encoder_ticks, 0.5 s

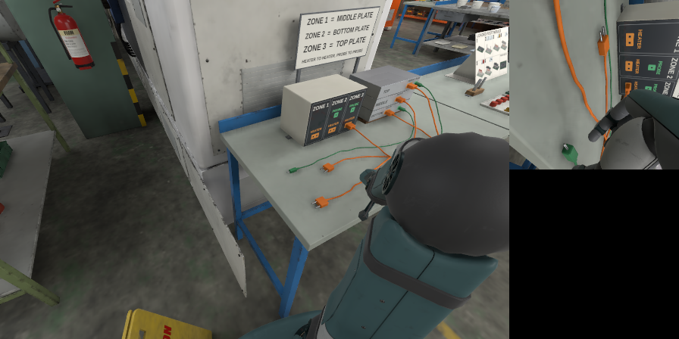R joints 45 4 135 -14 -61, 396 -368 38, -2 -72 -69, 100 -2 -2, 21, tips 15 22 124, 15 72 125, 6 44 74. Torso joints 476. Base. Head -15 42. Camera 21 151 575, 72 -19 -67, -26 -97 0
2560,2088,3582,1888,1359,21,15,22,124,15,72,125,6,44,74,476,0,0,2048,1876,2526

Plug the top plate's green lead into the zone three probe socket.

2579,2165,3548,1847,1356,14,15,23,124,16,70,125,6,44,75,476,0,0,2048,1877,2524
